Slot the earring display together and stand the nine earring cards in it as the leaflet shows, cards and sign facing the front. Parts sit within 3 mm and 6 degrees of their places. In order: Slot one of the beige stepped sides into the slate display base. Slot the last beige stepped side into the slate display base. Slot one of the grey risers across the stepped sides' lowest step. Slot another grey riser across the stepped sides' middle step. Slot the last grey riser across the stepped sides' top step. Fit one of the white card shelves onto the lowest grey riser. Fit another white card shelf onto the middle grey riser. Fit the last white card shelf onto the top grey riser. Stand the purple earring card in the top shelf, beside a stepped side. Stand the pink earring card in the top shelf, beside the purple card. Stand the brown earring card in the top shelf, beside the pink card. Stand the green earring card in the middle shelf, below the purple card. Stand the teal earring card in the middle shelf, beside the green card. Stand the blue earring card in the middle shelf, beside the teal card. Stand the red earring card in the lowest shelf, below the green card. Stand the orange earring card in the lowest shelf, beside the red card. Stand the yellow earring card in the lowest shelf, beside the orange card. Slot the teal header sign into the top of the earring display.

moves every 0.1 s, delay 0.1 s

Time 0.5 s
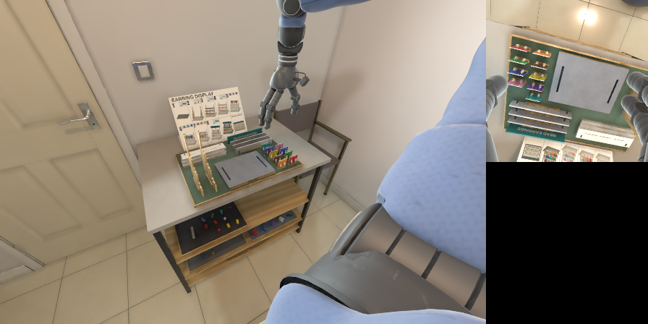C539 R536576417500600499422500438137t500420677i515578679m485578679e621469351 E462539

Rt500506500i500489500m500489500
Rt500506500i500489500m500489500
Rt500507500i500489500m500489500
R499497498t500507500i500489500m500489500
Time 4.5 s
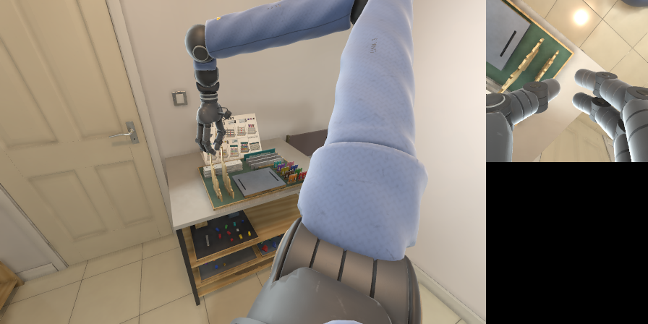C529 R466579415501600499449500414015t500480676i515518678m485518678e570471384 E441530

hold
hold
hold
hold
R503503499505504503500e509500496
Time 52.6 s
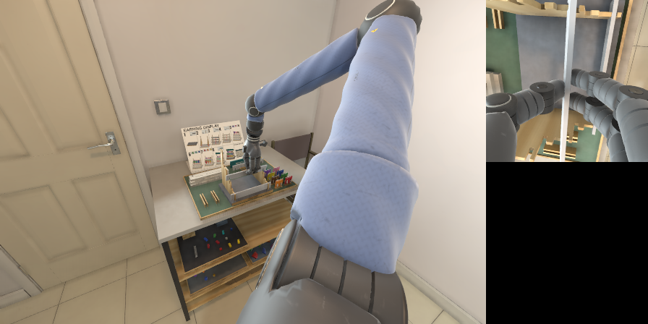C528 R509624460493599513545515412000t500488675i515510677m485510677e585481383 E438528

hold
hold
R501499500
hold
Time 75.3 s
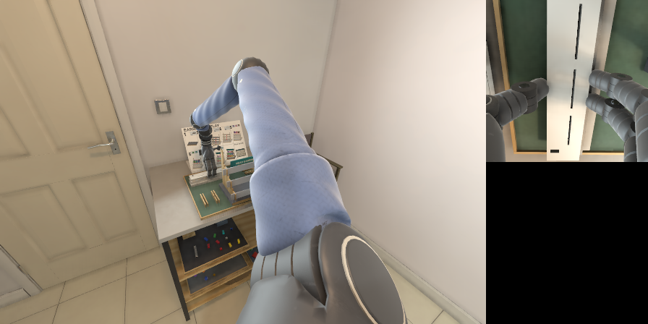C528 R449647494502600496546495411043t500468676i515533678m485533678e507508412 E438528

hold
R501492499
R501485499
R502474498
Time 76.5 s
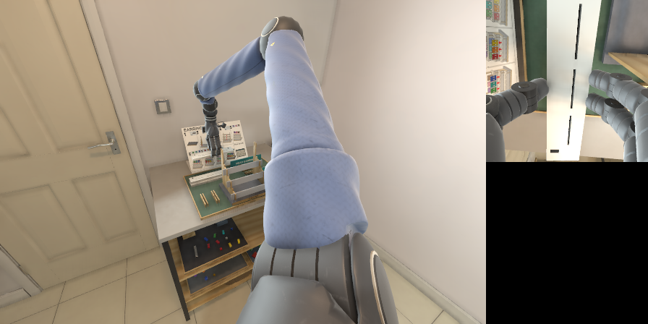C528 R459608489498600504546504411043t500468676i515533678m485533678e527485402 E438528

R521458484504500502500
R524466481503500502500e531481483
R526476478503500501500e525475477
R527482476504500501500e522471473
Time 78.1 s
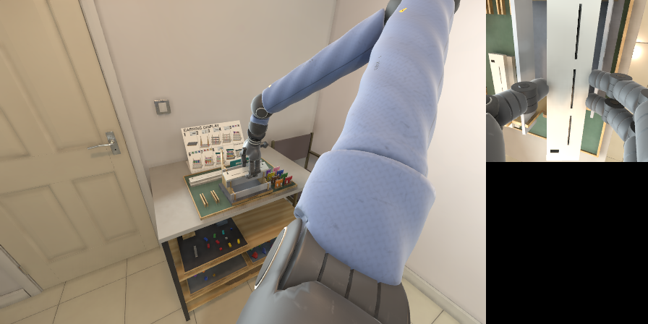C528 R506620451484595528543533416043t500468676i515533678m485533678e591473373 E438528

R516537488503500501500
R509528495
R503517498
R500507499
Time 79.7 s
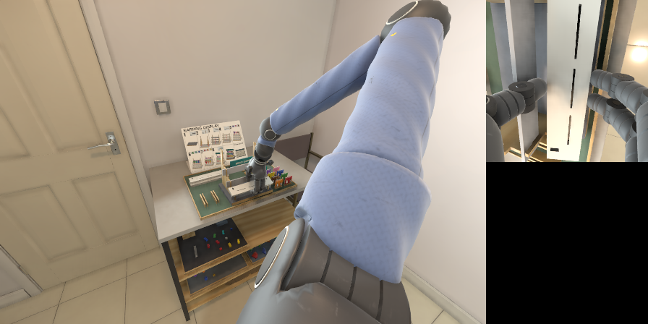C528 R511638448483593532543536417048t500465676i515536678m485536678e595483378 E438528

R501498497506500503500
R503497494513500506500
R504497492513500506500
R504497493510500505500t500503501i500496500m500496500
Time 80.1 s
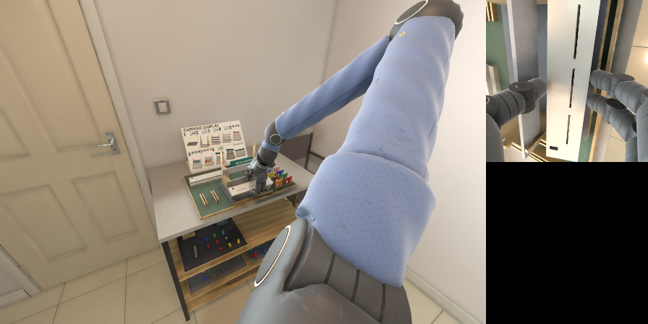C528 R512638446478588542540547422048t500465676i515536678m485536678e599483375 E438528

R503499495m500495500
R502500496t500503500i500496500
Rt500504499i500497500m500497500
Rt500515495i500489497m500489497
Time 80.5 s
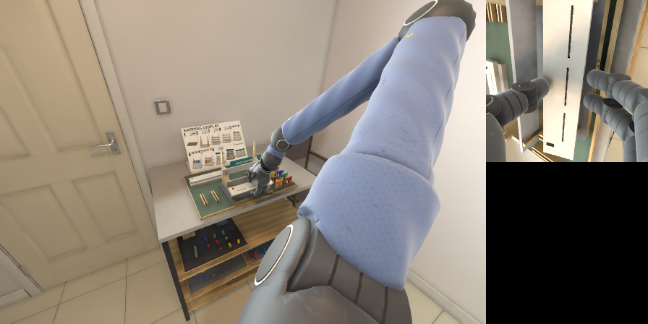C528 R512638445475585547539553425041t500468676i515532678m485531678e602483372 E438528

R500497501t500503500i500498500m500498500
R500497503t500507499i500494499m500493499
R500497503m500497500
R500497503t500494502i500503501m500504501
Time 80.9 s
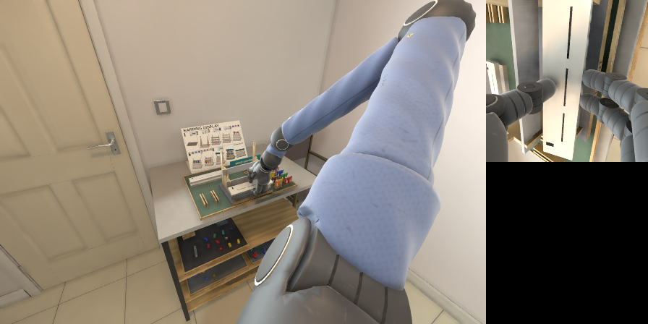C528 R512637446475585547539553425027t500476675i515526677m485526677e602484372 E438528

R500497503
R500497502
R500497502m500502500
R499497502
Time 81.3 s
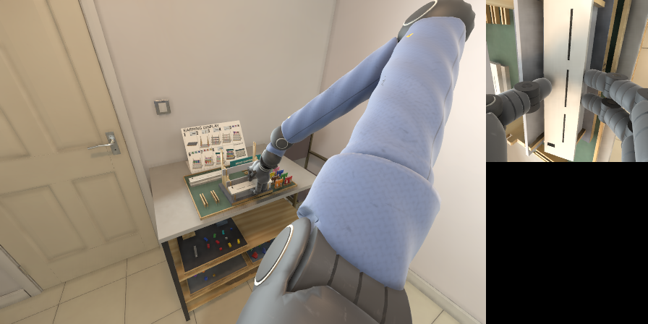C528 R512637448475585547539553425037t500470677i515529678m485530678e602484373 E438528

hold
hold
hold
hold
R503493494
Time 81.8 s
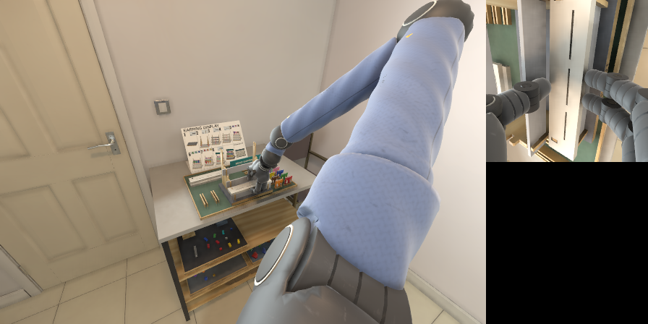C528 R512637448475585547539553425038t500470677i515530678m485530678e602484373 E438528

R505488490t500495500i500504500m500504500
R501482494499500499500t500489500i500510500m500510500
R495478503496500498500
R488472516493500497500
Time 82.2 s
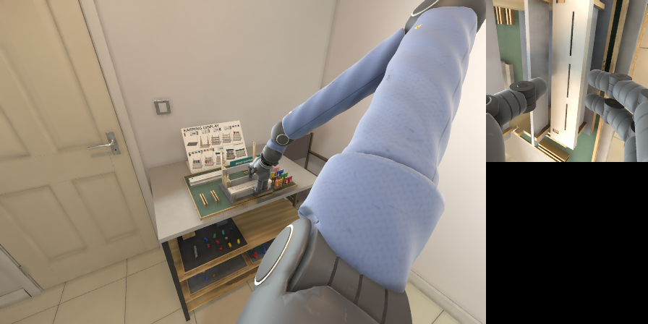C528 R513631447476585546539552424050t500463677i515535678m485535678e602480370 E438528

R481468525492500496500
R476466531493500496500
R475468534493500496500e472497520
R474471537493500497500e467500524
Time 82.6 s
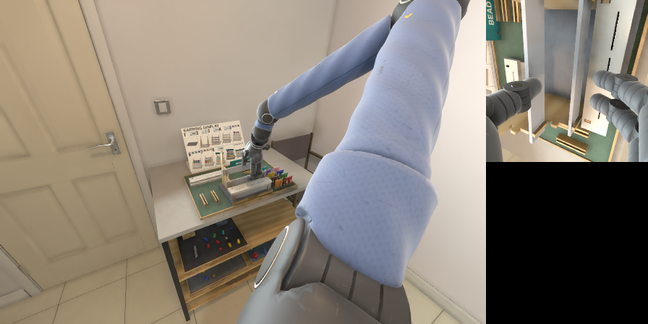C528 R505618458481591536542541419058t500459677i515540678m485540678e595476372 E438528

R473476539494500497500e467507528
R475485536495500497500e472518532
R477493533495500497500e471521532
R478498530495500498500e467517529
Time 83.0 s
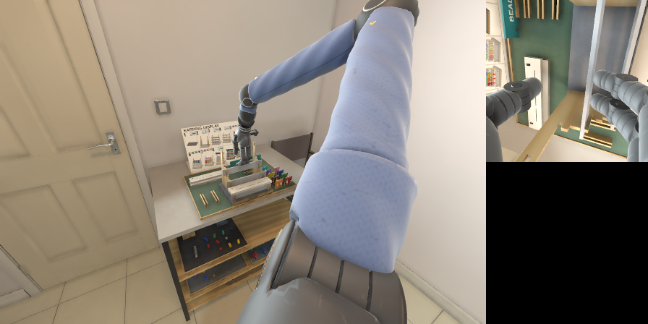C528 R494611474485595527544530415059t500459677i515540678m485540678e581478383 E438528

R479502526496500498500e465514526
R481504524497500498500e466514525
R482507522497500498500
R481509520497500498500
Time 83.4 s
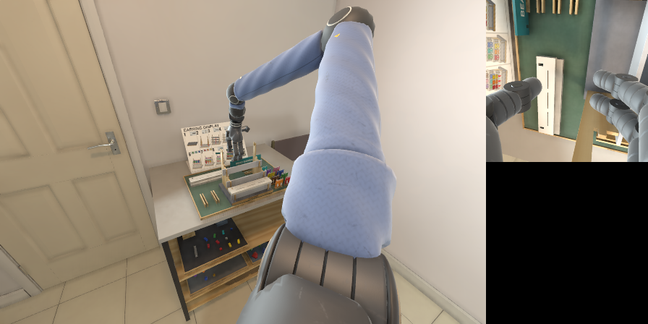C528 R485613486489597520545522413059t500459677i515540678m485540678e567483393 E438528

R480511518497500498500
R480511517497499498500
R479512514497499498500
R477514510497500498500
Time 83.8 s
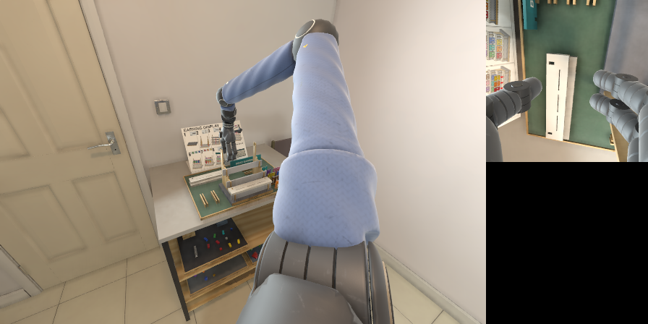C528 R476619494493599513546515413059t500459677i515540678m485540678e550487401 E438528

R476516507496500498500e463523517
R475517505496500498500
R471520500496500498500
R467522495495500498500
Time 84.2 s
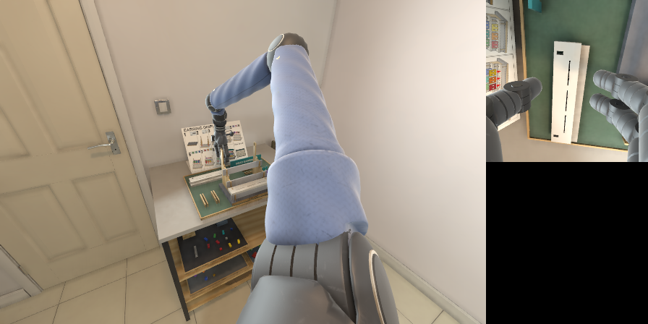C528 R465627498497600507546507412059t500459677i515540678m485540678e533494407 E438528

R466524489494500498500
R466525485494500497500
R475523486495500498500
R485518490497500499500
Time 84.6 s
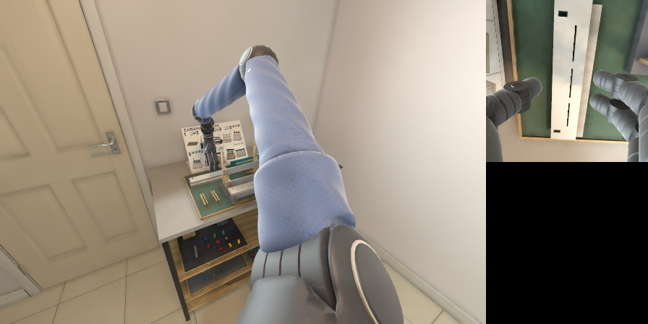C528 R451638493502600497547497412059t500459677i515540678m485540678e513501410 E438528

R495510495
hold
hold
hold
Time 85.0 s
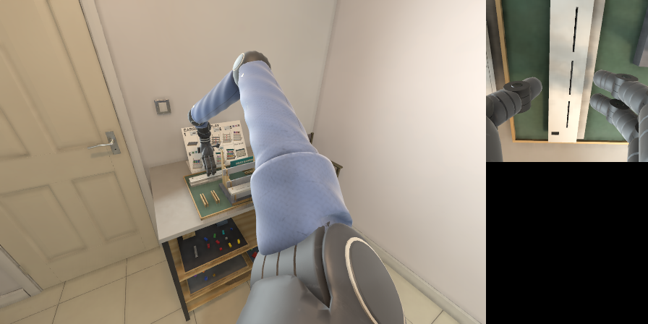C528 R448643491502600496546495412059t500459677i515540678m485540678e508504410 E438528

R501503499
R502509500
R502511500
R502511499
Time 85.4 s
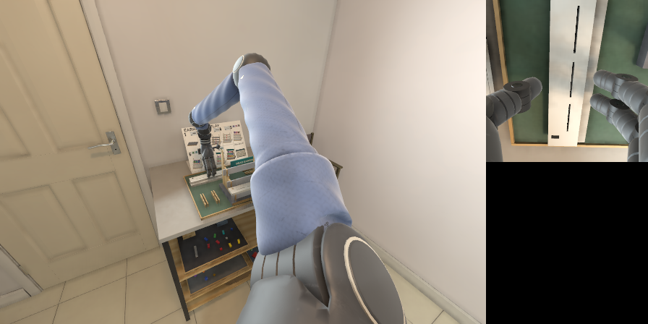C528 R449645492502600496546495412059t500459677i515540678m485540678e508506411 E438528

R501510498
R501509498
R500504498
hold
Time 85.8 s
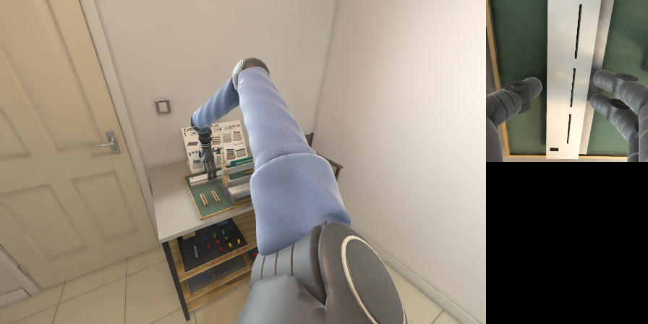C528 R449650492502600496546495412058t500459677i515540678m485540678e507509412 E438528

hold
Rt500505499i500496500m500496500
hold
R501499499t500505500i500495500m500496500
Rt500504500i500496500m500496500
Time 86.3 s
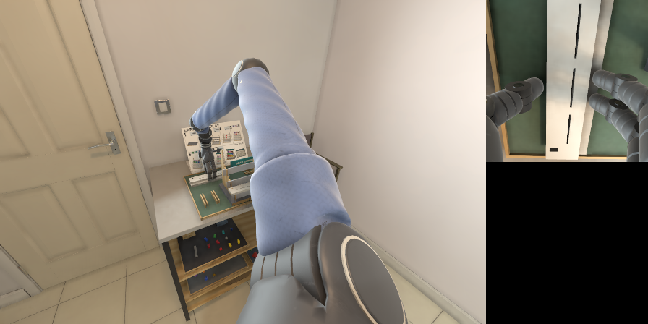C528 R449650492502600496546495412053t500462676i515538678m485538678e507509412 E438528

Rt500504500i500496500m500496500
Rt500505500i500495500m500496500
Rt500499500m500496500
Rt500501500i500500501m500499500
Rt500511497i500492498m500492498
Rt500523493i500484496m500485496
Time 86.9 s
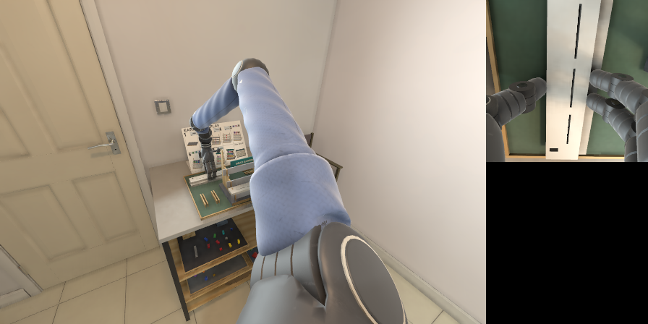C528 R449650492502600495546495412048t500465677i515535678m485534678e507509412 E438528

Rt500530489i500477494m500478494
Rt500528490i500478494m500478494
Ri500476493m500476493
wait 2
R500493499t500527490
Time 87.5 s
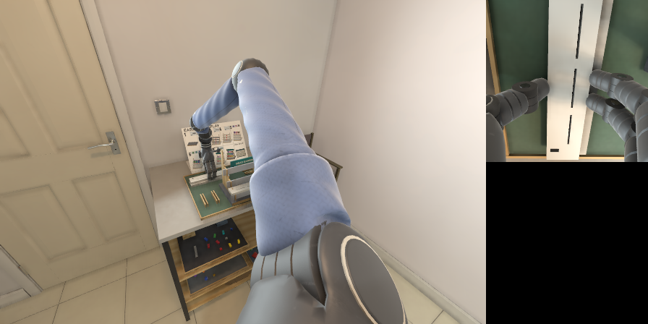C528 R449650492502600495546495412043t500469676i515534678m485534678e507509412 E438528

R501486499
R502474498
R503462497
R506453497502500501500
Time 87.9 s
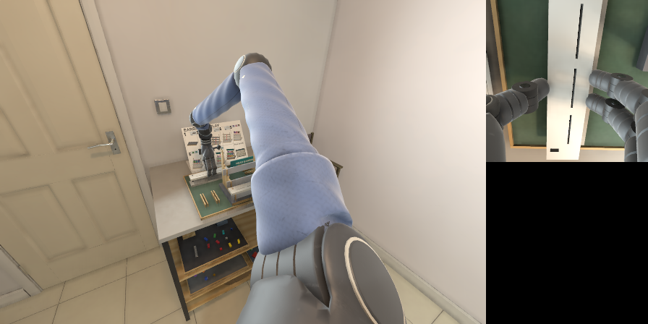C528 R450643491502600496546496412043t500469676i515534678m485534678e509505411 E438528

R510448497503500501500
R514446495503500501500e520477490
R515447494503500501500
R518449493503501501500
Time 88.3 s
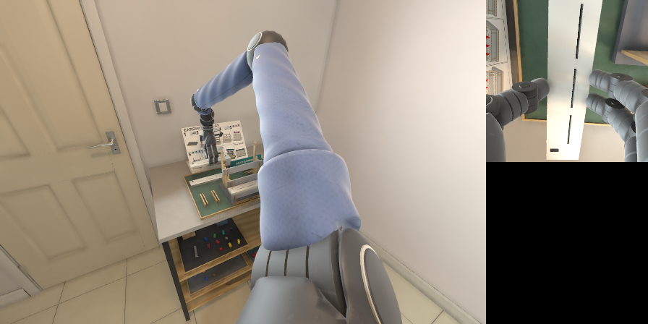C528 R454621490499600501547501412043t500469676i515534678m485534678e518492406 E438528

R519449490503500501500
R520452487503500502500
R521455485504500502500
R523462483504500501500e528477482
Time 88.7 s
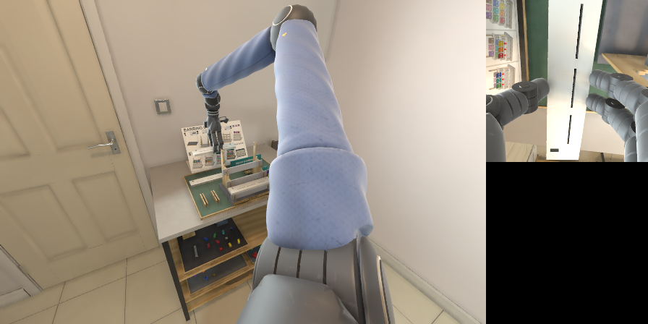C528 R462601487495600506546508412043t500469676i515534678m485534678e534480399 E438528

R524470480504500501500e522472476
R524476478504500502500e520469472
R528484475504500502500e522470470
R532492472505500502500e527475471
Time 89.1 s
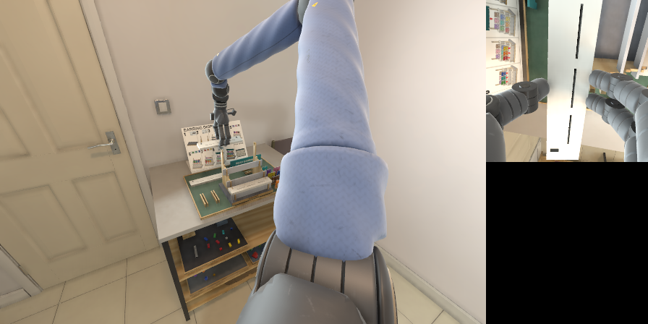C528 R472589479492599513546515413043t500469676i515534678m485534678e548467387 E438528

R536502471505500503500e539488476
R538511471506500503500e548501482
R537522474506500503500e547509489
R534532477505500503500e540514495
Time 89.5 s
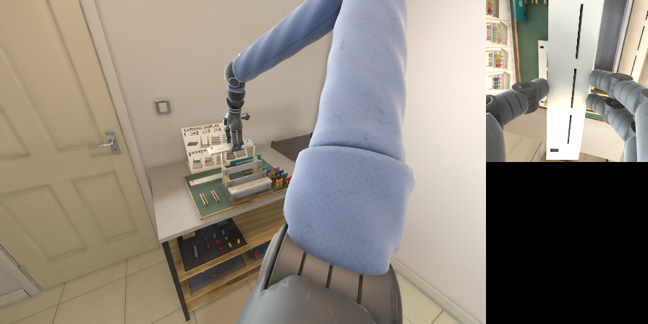C528 R487593467488597522545525414043t500469676i515534678m485534678e565460375 E438528

R531538481504500502500e533518500
R528541485504500502500e527520503
R525541487504500502500
R523540489504500502500
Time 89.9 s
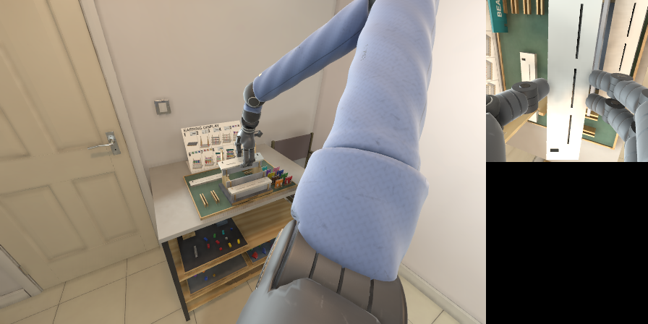C528 R500611460484595528544533416043t500469676i515534678m485534678e581466373 E438528

R517534493
R509524498501500500500
R503513500
R501504499
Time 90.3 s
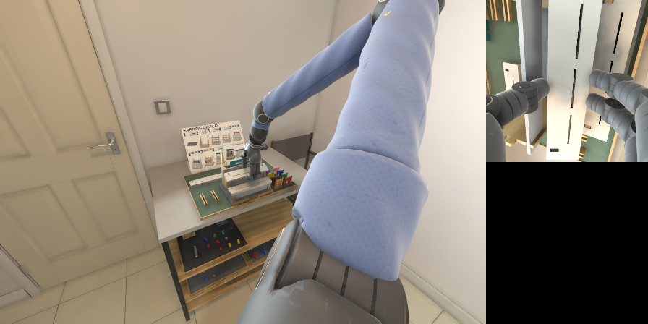C528 R506624459483593531544536417043t500469676i515534678m485534678e586473376 E438528

hold
hold
R500501498
R499504499t500521493i500482495m500482495
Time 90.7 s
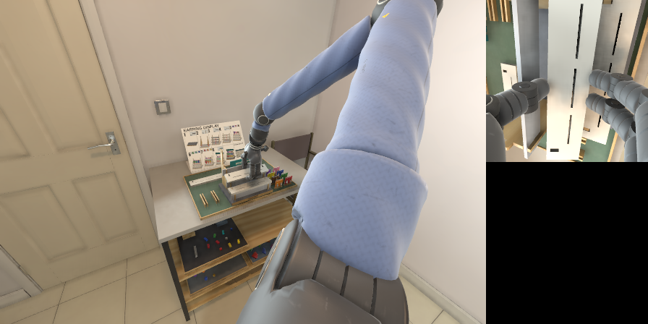C528 R506625459483593531544536417043t500469676i515534678m485534678e586474377 E438528

R499503499t500507498i500494499m500494499
Rt500499500i500501500m500501500
Rt500498500i500502500m500502500
hold
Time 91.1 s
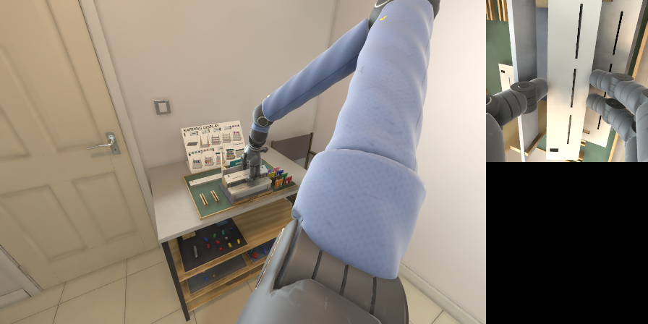C528 R506627459483593531544536417046t500467676i515535678m485535678e586475378 E438528

hold
hold
hold
R502498497507500503500
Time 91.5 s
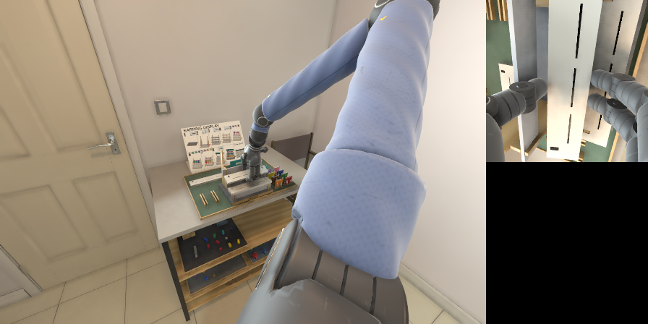C528 R505627459483593531544536417048t500466676i515536678m485536678e586475378 E438528

R503498494513501506500
R504498492513501507500
R504498493510500505500t500503500i500497500m500496500
R503499495505500503500i500496500
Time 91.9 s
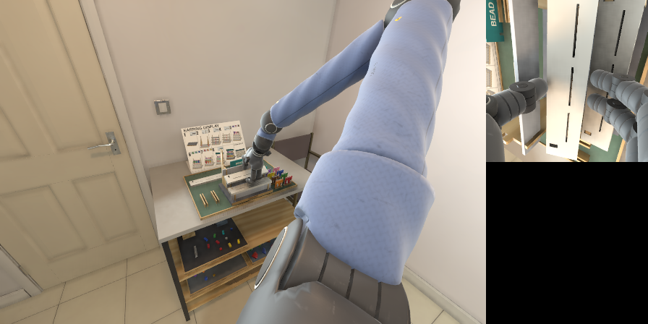C528 R506626457476586545540551424048t500466676i515536678m485536678e593476374 E438528

R501500496i500496500m500496500
Ri500496500m500496500
Rt500504500
R500498501t500514496i500490498m500490498
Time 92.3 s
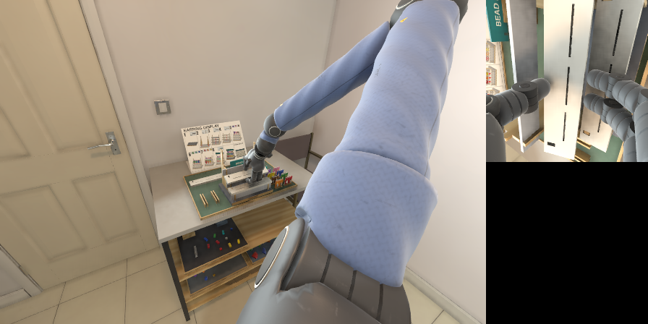C528 R507627456475584547539554425040t500469676i515532678m485531678e595477372 E438528

R501497502t500502500i500498500m500498500
R501497503t500496501i500500501m500500501
R501497503t500494502m500501501
R500497502
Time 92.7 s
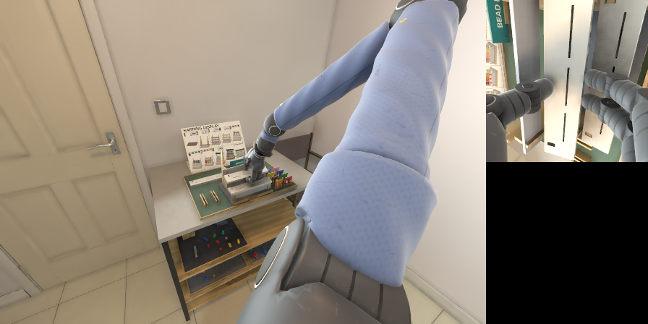C528 R507626458475584547539554425036t500471676i515529678m485529678e595477373 E438528

R500497502t500499500
R500497503
R499497502
R499497500
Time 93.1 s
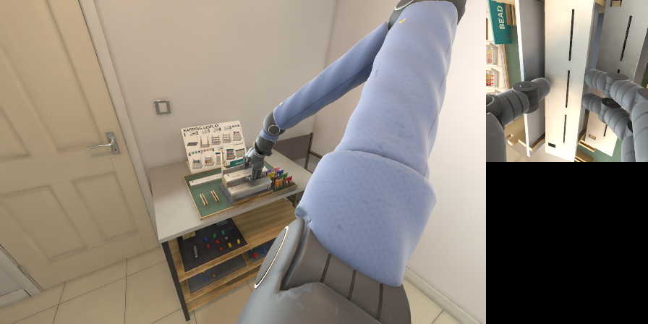C528 R507626459475584547539554425038t500469676i515530678m485530678e595477373 E438528

hold
hold
R503493494
R504489489t500496500i500504500m500504500
R496487487498500499500t500490500i500510500m500510500
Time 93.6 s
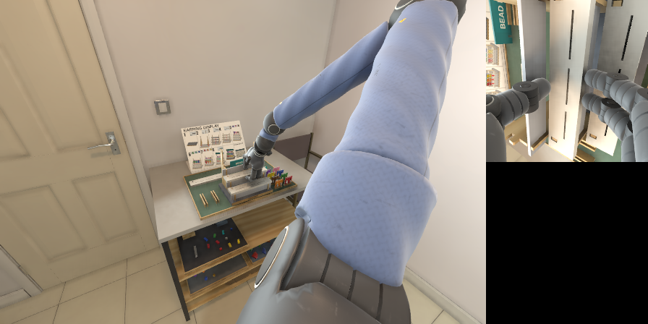C528 R507625459475584547539554425038t500469676i515530678m485530678e595476372 E438528

R486487489496500497500
R472485490493500496500e477493511
R460483490492500496500e470493516
R453482491492500496500e465496520
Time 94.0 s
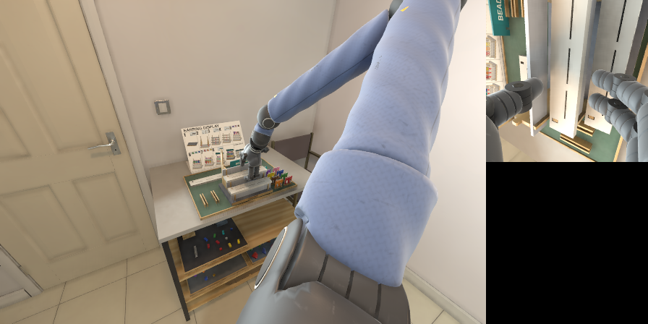C528 R501620454478588543540548422056t500460676i515539678m485539678e590472372 E438528

R451484492492500496500e463498522
R452487496492500496500e461503524
R454490502492500497500e466512528
R459495508492500497500e466515528
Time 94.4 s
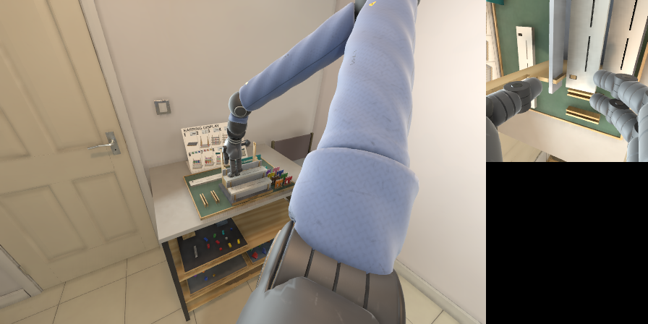C528 R481613451484593532543536417058t500459676i515540678m485540678e574469380 E438528

R464500514493500497500
R467504517494500497500
R472508521494500497500
R476512523495499498500
